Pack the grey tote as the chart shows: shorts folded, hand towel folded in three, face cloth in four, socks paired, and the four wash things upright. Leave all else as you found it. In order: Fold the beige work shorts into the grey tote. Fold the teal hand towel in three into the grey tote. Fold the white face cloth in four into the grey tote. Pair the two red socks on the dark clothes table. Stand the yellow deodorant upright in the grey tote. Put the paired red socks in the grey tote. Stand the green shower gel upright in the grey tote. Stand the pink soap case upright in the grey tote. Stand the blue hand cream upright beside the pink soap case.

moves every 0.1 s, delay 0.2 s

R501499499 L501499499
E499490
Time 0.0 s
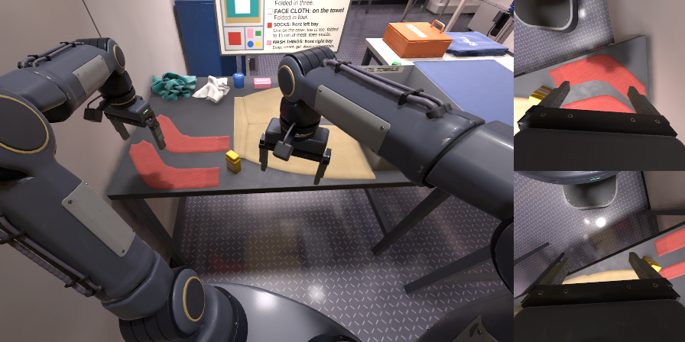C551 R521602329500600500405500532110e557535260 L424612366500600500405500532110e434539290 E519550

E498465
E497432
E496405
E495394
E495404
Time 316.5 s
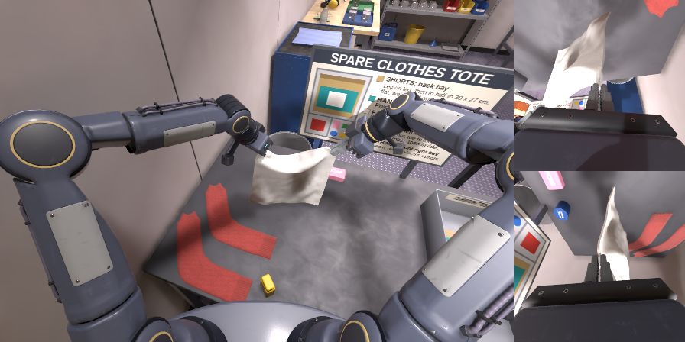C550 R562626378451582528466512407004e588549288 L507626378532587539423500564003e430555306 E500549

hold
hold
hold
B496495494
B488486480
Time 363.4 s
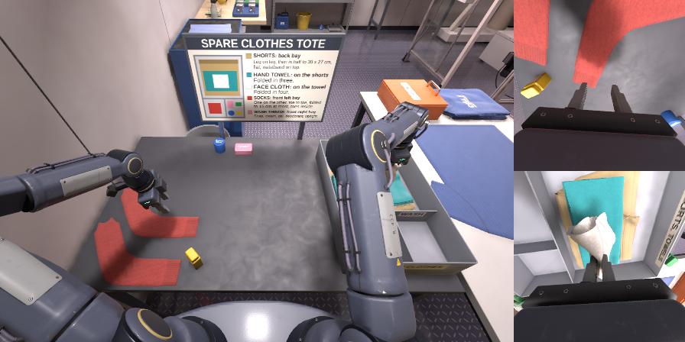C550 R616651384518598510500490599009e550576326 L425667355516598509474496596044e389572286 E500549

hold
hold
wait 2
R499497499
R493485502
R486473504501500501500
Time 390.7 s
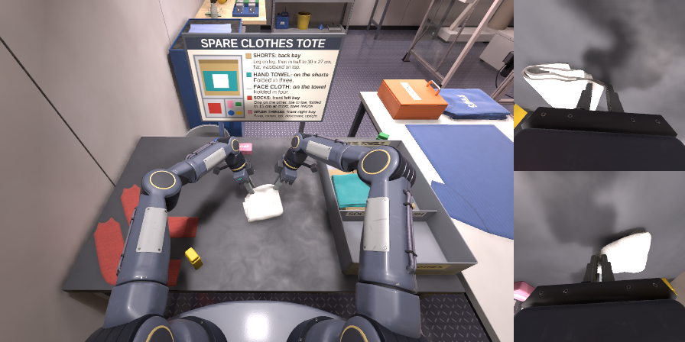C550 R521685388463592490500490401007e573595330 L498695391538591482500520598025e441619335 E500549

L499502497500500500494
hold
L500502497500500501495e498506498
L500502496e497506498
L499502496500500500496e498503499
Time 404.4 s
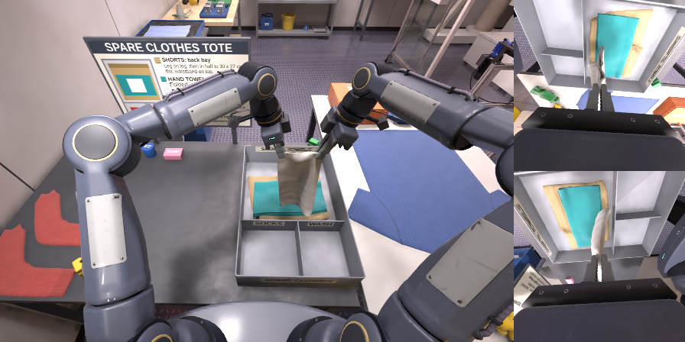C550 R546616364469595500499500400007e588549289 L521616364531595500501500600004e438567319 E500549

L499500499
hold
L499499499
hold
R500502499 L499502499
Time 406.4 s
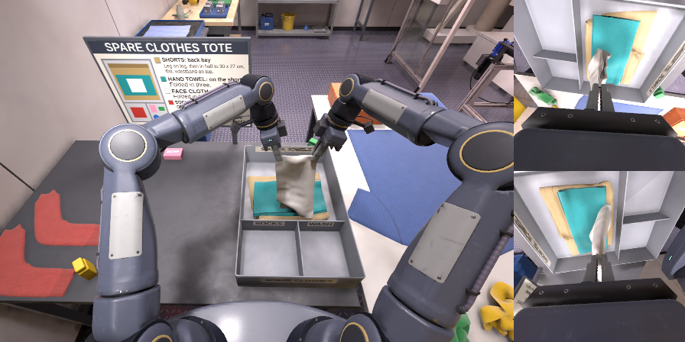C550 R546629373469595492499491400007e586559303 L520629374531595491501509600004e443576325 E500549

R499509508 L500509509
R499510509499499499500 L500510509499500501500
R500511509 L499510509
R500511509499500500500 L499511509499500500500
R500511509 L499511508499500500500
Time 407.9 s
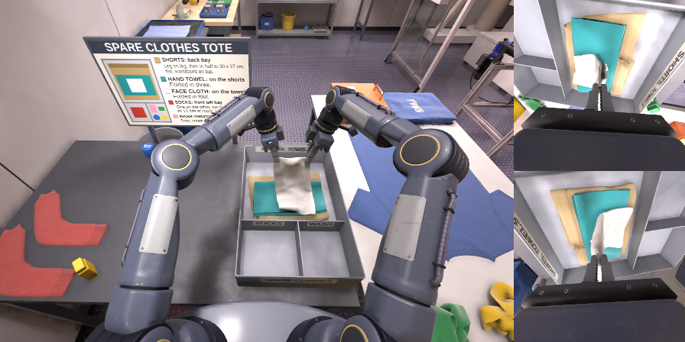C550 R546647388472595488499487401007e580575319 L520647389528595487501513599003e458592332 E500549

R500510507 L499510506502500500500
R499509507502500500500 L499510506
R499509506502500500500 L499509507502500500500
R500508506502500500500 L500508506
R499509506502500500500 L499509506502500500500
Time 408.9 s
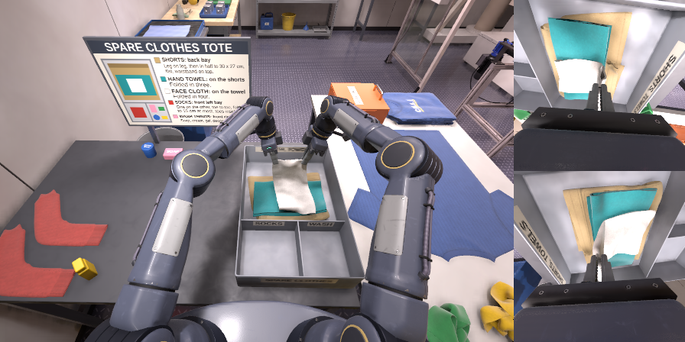C550 R546658397472596493499492400007e577584325 L521658397527596492501508600003e465600333 E500549

hold
R499499499
hold
hold
L499498497
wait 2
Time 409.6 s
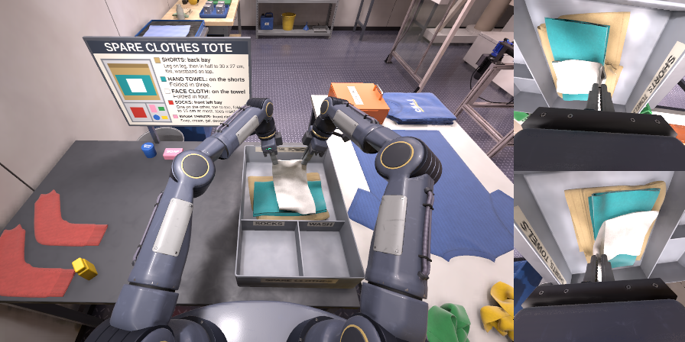C550 R546658397472596493499493400007e577585325 L521659397527596493501507600003e464601333 E500549

hold
R500494499501500500500 L499494499501500500500
R499489498502500500500 L499489498502500500500
R499486498503500500500 L499486498502500500500
R499486499503500499500 L498486498502500500500
R500486499503500499500 L499486499503500499500
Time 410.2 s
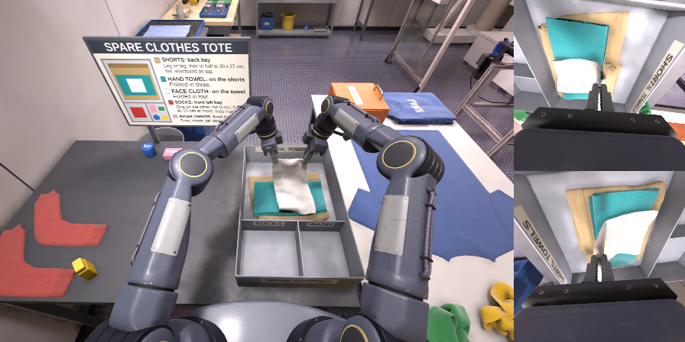C550 R546656397472596495499494400007e578583324 L521656397527596494501506600003e463599333 E500549

R499486499502500500500 L499486498e495496500
R499485499502500500500 L499486498502500500500
R499485499502500500500 L499486498502500500500
R500486498 L499486498502500500500
R500485497501500501500 L499485498
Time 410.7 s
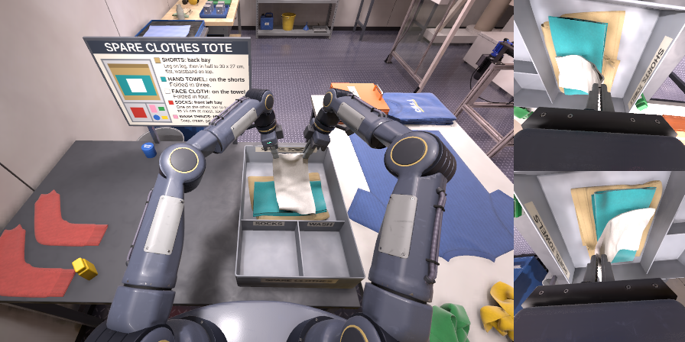C550 R546649397473596499499499400007e578578322 L520649397528596498501502600003e460595332 E500549

R499485497 L500485497
R499485496 L499485496500500499500
R499485496 L499485495
R499484495 L499484495
R500485495500500501500 L500485494500501499500
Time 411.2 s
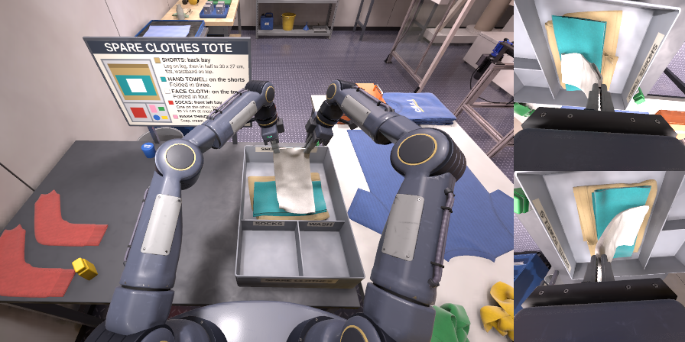C550 R546642396472596500499500400007e579574319 L520642396528596500501500600003e460591331 E500549

R500485495 L499485495
R500491496 L499490496
R499496498
hold
hold
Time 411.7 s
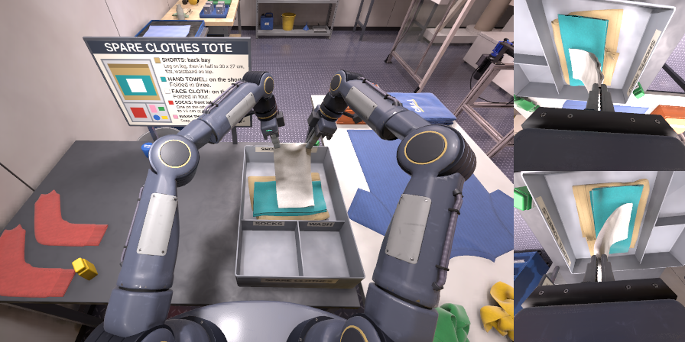C550 R546635394471596500499500400007e579571317 L520635395529596499501500600003e459587330 E500549

hold
hold
hold
hold
hold
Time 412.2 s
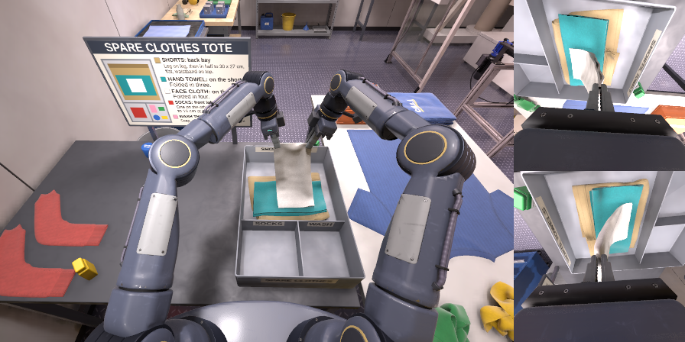C550 R546635394471596500499500400007e579571317 L520635394529596499502500600003e459587330 E500549

hold
hold
hold
hold
hold
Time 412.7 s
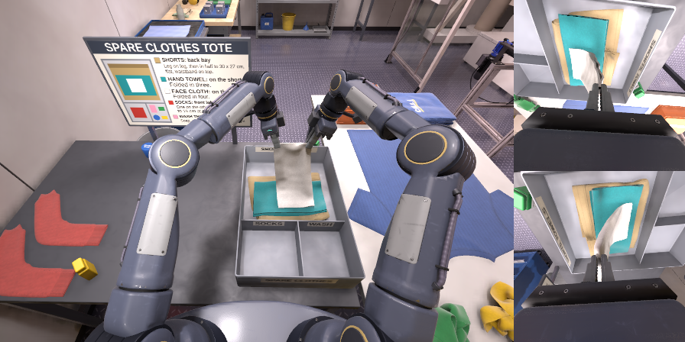C550 R546635394471596500499500400007e579571317 L520635394529596499501500600003e459587330 E500549

hold
R500505501 L499505501
R500511503 L500511503
R501514504500500499500 L501515503
R501513503 L501514503501499501500
R500513502 L500513502
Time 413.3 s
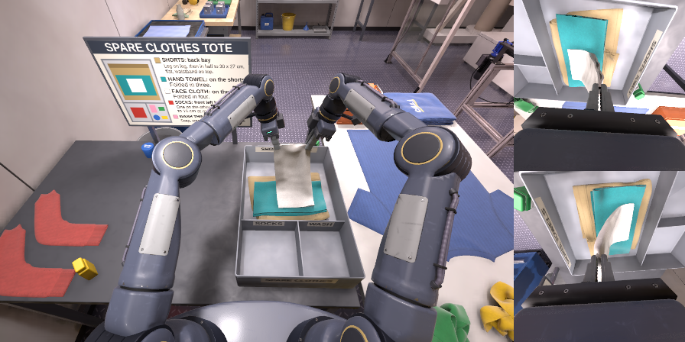C550 R546638396471596500499500400007e579573318 L521638396529596499502500600003e460589331 E500549

R501514502501500499500 L501513502
R501513502 L501513502500500501500
R501513501 L501514501
R501514500 L501514499
R501515500502500500500 L500515499502500500500
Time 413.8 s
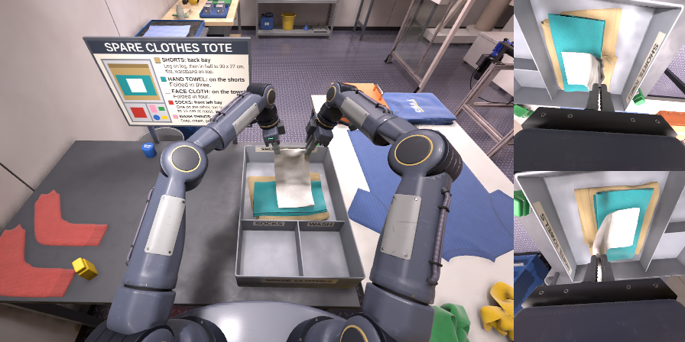C550 R547646397472596500499500400007e579576321 L522646397527596500501500600003e462593332 E500549

R501515500 L501515500
R501514499502500499500 L501514500502500500500
R501513499 L501514499
R501511499502500500500 L501512498502500499500
R502509497505500500500e510501496 L501509496505500500500e488501501
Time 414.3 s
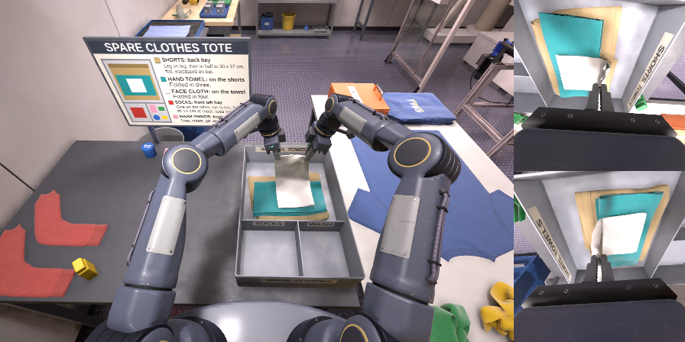C550 R548654398473596502499502400007e580579321 L523654398527596502501498600003e461596332 E500549

R501507492507500499500 L500506492507500501500
R501505487508500499500 L500504487508500500500
R501504484508500499500 L500504484508500500500
R501505482508500499500 L501505483508500501500
R500505483508500499500 L501506483507500501500
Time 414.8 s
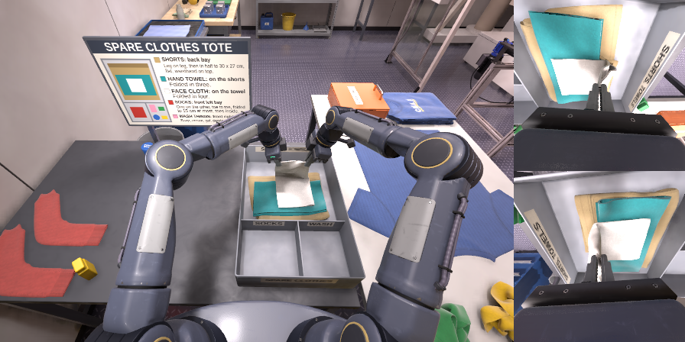C550 R549659395474596512499512401006e585576318 L523659394527596512501487599003e454593332 E500549

R501506485507500499500 L500506484507500500500
R501507486506500500500 L500507485506500500500
R501507487506500500500 L501507487506500500500
R501507487506500499500 L501507487506500501500
R500507487506500499500 L501507487506500501500
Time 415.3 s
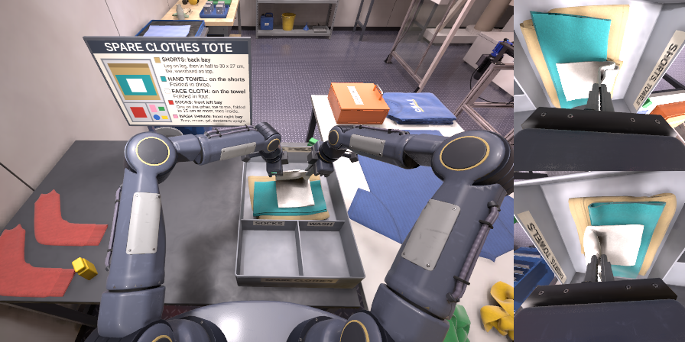C550 R550663387475594525499525403006e590568310 L524663387526593524501475597003e447585330 E500549

R501507487506500499500 L501507488505500500500
R501508488506500499500 L500508489505500500500
R501509489506500499500 L500509488506500501500
R500510489506500500500 L501510488506500501500e507493497
R501510488506501500500 L501511488506499501500e508495498
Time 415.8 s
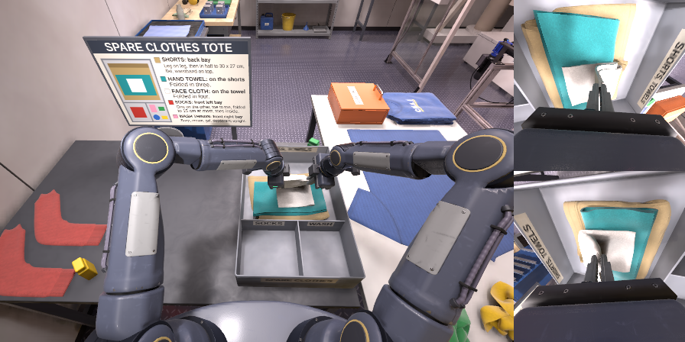C550 R551667380476591535499536407006e591564306 L525667380525591534501465594002e448579327 E500549

R501511488505501499500 L500512489506499501500
R500512489505500499500 L501512489506500500500
R500513490506500499500 L500512490505500500500
R500512491506500499500 L500512490505500501500
R500511492505501499500 L500511491505500501500
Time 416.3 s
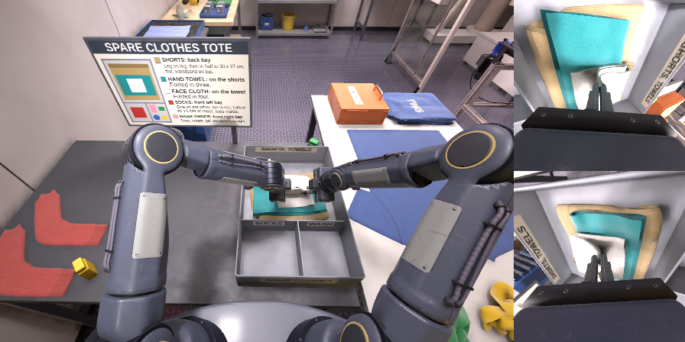C550 R551674375477587544499545411006e587561305 L526674375524587544501455589002e453576326 E500549

R500510493504501499500 L500510493505500500500
R500510494503500500500 L500510494504499500500
R500508495503500500500 L500508495503500500500
R500505496 L500504497502500500500
L499501498
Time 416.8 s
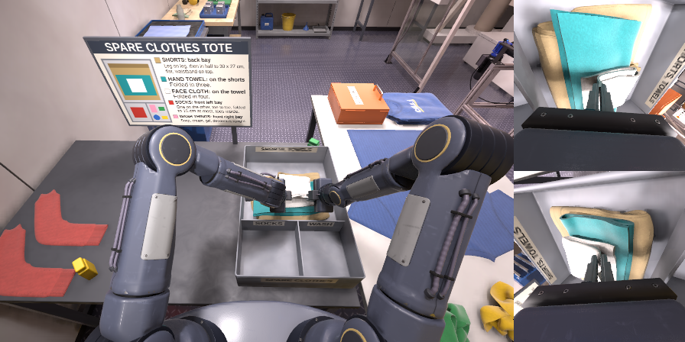C550 R552680372478583550499552414006e578560310 L526680371523583550501448586002e459576325 E500549

R500499499
hold
R500499499501500500500
R499499499
L499500500
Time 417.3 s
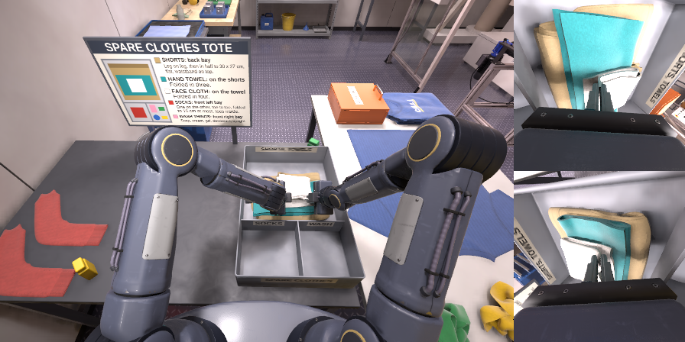C550 R552681371478583551499553415006e575561311 L526681371523583551501447585002e459577326 E500549

hold
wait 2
R500498498 L500498498
R500498496 L500498496
R500498495 L500498495
R500498495 L500498495
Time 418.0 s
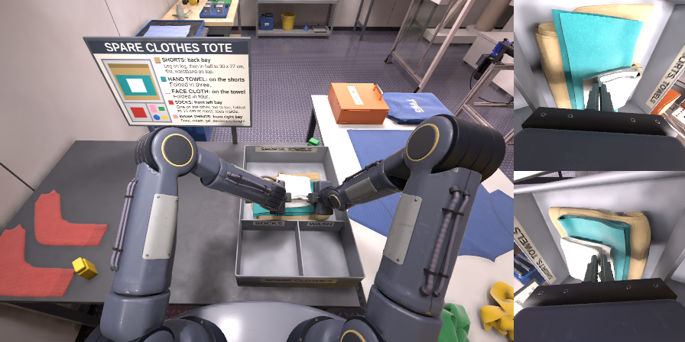C550 R552681371478583552499553415006e575561311 L526681371523583551501447585002e459577326 E500549

hold
hold
hold
R499499499500500500515 L499499499500500500514
R499499499500500500503 L499499499500500500506
hold
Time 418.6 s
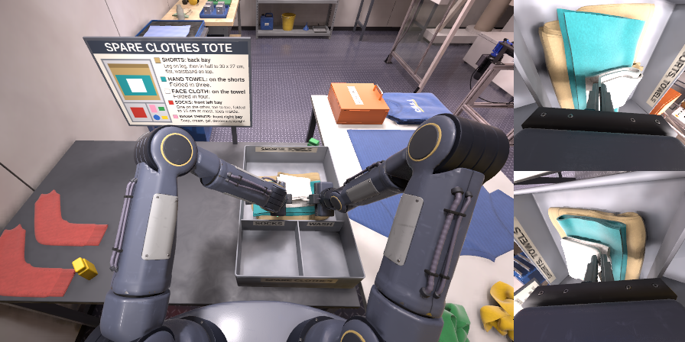C550 R552681369478583552499553415006e575560310 L526681369523583551501447585002e459576326 E500549

R500499499 L500499499
hold
hold
hold
hold
